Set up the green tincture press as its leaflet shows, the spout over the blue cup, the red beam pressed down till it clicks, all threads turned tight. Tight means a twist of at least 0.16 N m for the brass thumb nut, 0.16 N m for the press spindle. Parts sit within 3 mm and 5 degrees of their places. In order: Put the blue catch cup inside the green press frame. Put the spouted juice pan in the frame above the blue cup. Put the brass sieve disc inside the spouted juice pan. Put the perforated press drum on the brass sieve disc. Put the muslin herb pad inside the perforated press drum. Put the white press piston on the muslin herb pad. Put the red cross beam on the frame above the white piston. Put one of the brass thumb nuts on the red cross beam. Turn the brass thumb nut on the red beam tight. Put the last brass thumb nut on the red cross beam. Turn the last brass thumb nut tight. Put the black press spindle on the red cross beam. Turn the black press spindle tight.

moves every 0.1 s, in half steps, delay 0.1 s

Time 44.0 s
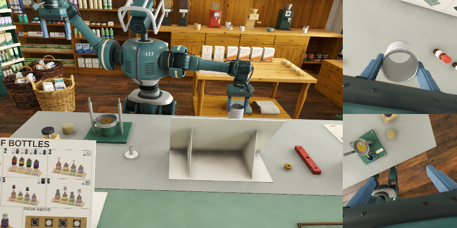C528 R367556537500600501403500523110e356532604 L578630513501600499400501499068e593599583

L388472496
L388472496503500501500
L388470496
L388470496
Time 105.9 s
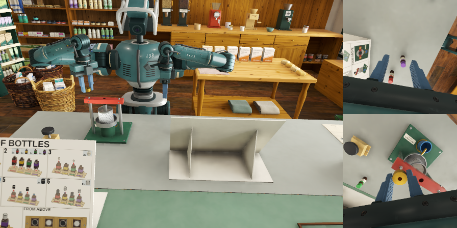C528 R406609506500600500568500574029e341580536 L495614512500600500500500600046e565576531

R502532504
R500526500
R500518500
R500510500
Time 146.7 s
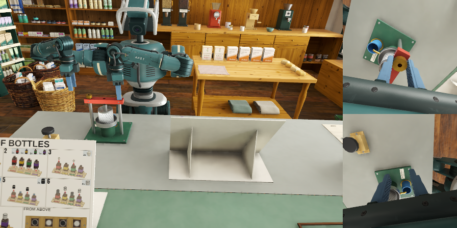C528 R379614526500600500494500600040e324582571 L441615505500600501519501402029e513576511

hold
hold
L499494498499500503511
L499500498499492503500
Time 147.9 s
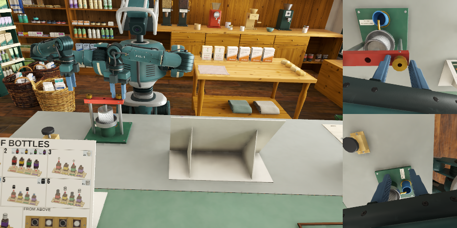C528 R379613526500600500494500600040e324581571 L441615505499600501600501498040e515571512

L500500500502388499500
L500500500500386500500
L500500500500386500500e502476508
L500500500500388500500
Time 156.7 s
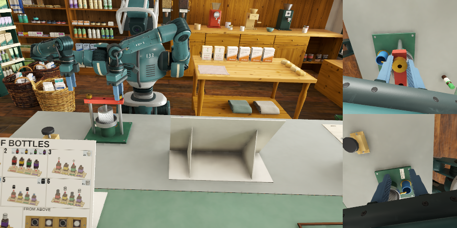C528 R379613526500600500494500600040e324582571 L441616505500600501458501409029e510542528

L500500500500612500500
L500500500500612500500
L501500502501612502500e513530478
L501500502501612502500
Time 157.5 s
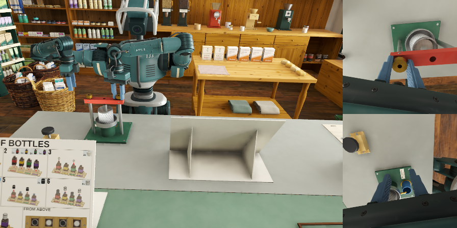C528 R379614526500600500494500600040e324582571 L440616505500600500413500549029e514555519

L503498501501612502500
L503498501500612500500e505524488
L503498501500612500500
L503498501502612499500e502522490
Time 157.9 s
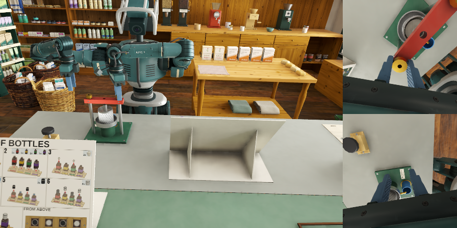C528 R379614526500600500494500600040e324582571 L440616505499600500477499597029e515561516

L503498501502612499500
L504498500500612500500
L504498498500612500500e501520493
L504498498500612500500
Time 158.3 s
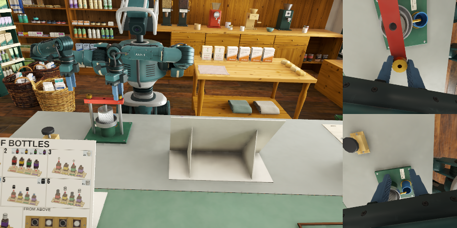C528 R379614526500600500494500600040e324581571 L440616505499600501557500582029e515566514

L504498498500610500500
L504498498500610500500e497516495
L501498497500612500500
L501498497500612500500
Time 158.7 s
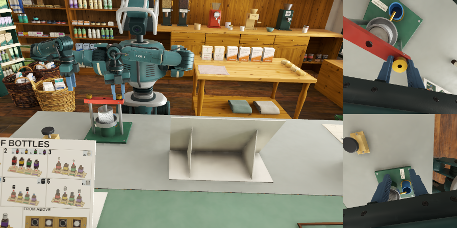C528 R379613526500600500494500600040e324582571 L441616505500600501599500514029e515571512

L501498497500612500500e498514496
L501496497498612501500
L501496497498612501500
L499496498500612500500e496512497
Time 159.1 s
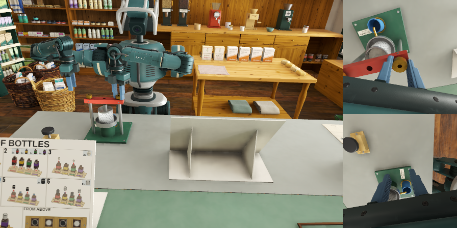C528 R379614526500600500494500600040e324582571 L441616505500600501577501437029e514575511

L499496498500612500500
L499496498501604502500
L497496499501566502500
L497496499
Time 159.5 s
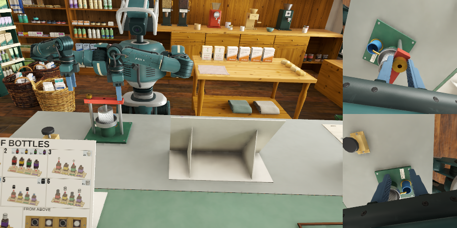C528 R379613526500600500494500600040e324582571 L441616505500600501519501402029e513578511

L497496499501504502500e501490502
Le501490502
hold
L497496499500496500511
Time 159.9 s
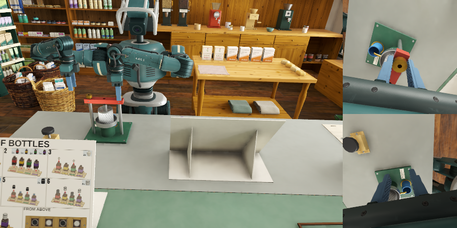C528 R379613526500600500493500600040e324582571 L441616505500600501517501401029e514577511

L497496499500476500500
L497496499499452503500
L497496499499422503500
L497498499500400500500
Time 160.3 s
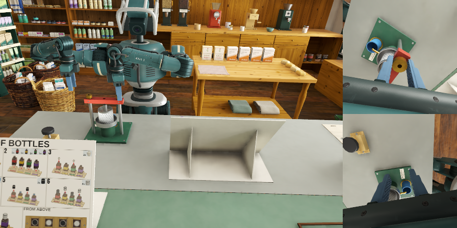C528 R379613526500600500494500600040e324582571 L441616505499600501548501412039e514576511

L500502500502390499500e502482504
L500500500500388500500
L501500502500388500500
L501502502500388500500e503482505
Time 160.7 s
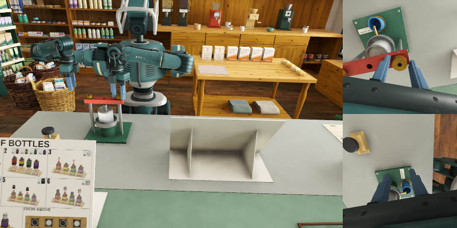C528 R379614526500600500494500600040e324581571 L441616505499600501597501475040e514573512

L500500500500388500500
L500500500500388500500
L500500500502388499500e501480506
L500500500502388499500
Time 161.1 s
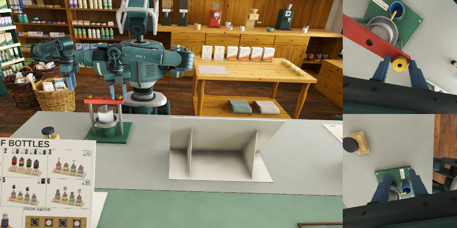C528 R379614526500600500494500600040e324582571 L441616505500600501584500555040e515569513

L500500500500388500500
L500500500500388500500e500476509
L500500500500388500500
L500500500500388500500
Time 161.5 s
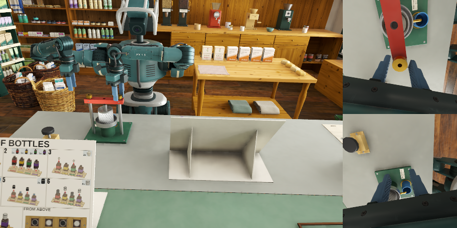C528 R379614526500600500493500600040e324582571 L441616505499600501516499599040e515564515

L502500499500388500500e498474510
L502500499500388500500
L500500500502388499500e496472513
L500500500502388499500
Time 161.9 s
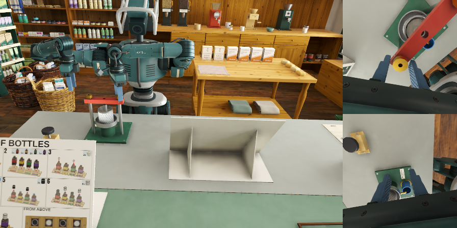C528 R379614526500600500494500600040e324582571 L441616505499600501438499578040e515558517

L500500500500388500500
L500500500499388498500e495470516
L500500500499388498500
L500500500500388500500
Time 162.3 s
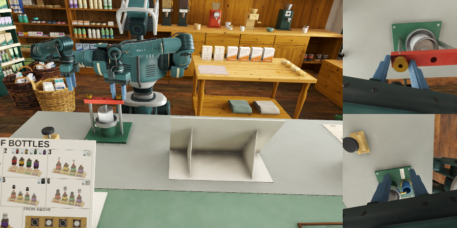C528 R379613526500600500494500600040e324582571 L441616505500600501400500507040e513552520

L500500500500388500500e495468521
L500500500500388500500
L500500500500388500500
L500500500500390500500e488468524
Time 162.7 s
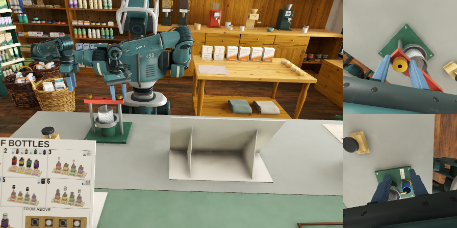C528 R379613526500600500494500600040e324582571 L441616505499600501428500431040e512546524

L502500499499390498500
L500500500499400498460
L500500500500456500500
L500500500500522500500e504502498
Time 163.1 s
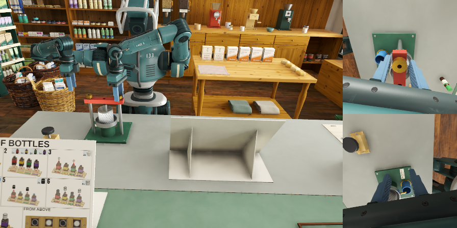C528 R379614526500600500494500600040e324582571 L441616505500600501481501402030e509541529

L500500500500572500500
L500500500500600500500
L500500500501610502500e517530476
L500500500501612502500
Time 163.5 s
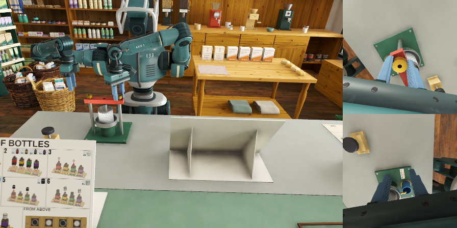C528 R379614526500600500494500600040e324581571 L441616505500600501426500433029e512546524

L501498502501612502500
L501498502501612502500e511530481
L501498502500612500500
L501498502500612500500e505528484
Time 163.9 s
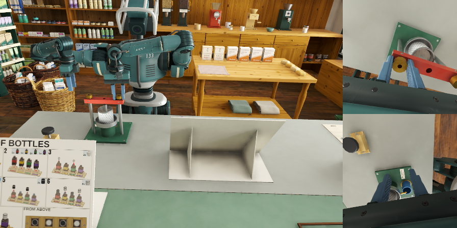C528 R379614526500600500494500600040e324582571 L441616505500600500400500510029e514553520

L501498502500612500500
L503498501500612500500e504526487
L503498501502612499500
L503498501502612499500e503526487
